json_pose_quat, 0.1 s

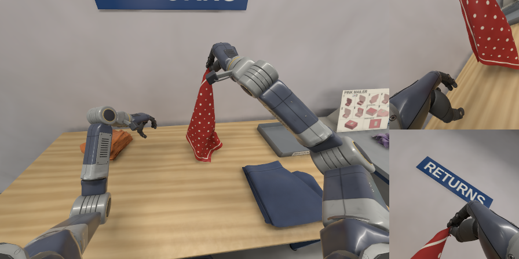R 656 -60 1331, 78 28 -56, 52 19 83, 0, tips 16 38 125, 23 46 124, 6 47 126, -10 43 56, -22 42 51. L 618 230 1032, 18 -10 -98, -86 46 -21, 52, tips 15 -13 125, 24 -80 125, 6 -81 126, -10 -40 66, -21 -39 59. Base. Head 0 40. Camera 120 0 1465, 76 0 -65, 0 -100 0
{"right": {"position": [0.656, -0.060, 1.331], "rotation": [0.272, 0.507, 0.722, 0.384], "gripper": 0.000, "thumb": [0.016, 0.038, 0.125], "index": [0.023, 0.046, 0.124], "middle": [0.006, 0.047, 0.126], "ring": [-0.010, 0.043, 0.056], "little": [-0.022, 0.042, 0.051]}, "left": {"position": [0.618, 0.230, 1.032], "rotation": [0.053, -0.510, 0.854, -0.090], "gripper": 0.052, "thumb": [0.015, -0.013, 0.125], "index": [0.024, -0.080, 0.125], "middle": [0.006, -0.081, 0.126], "ring": [-0.010, -0.040, 0.066], "little": [-0.021, -0.039, 0.059]}, "base": [0.000, 0.000, 0.000], "head": [-0.001, 0.701]}

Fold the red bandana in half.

{"right": {"position": [0.651, -0.058, 1.335], "rotation": [0.263, 0.492, 0.733, 0.389], "thumb": [0.021, 0.081, 0.101], "index": [0.017, 0.028, 0.114], "middle": [0.003, 0.027, 0.111], "ring": [-0.010, 0.044, 0.056], "little": [-0.021, 0.042, 0.051]}, "left": {"position": [0.614, 0.235, 1.033], "rotation": [0.037, -0.519, 0.848, -0.100], "gripper": 0.053, "middle": [0.005, -0.081, 0.126]}}
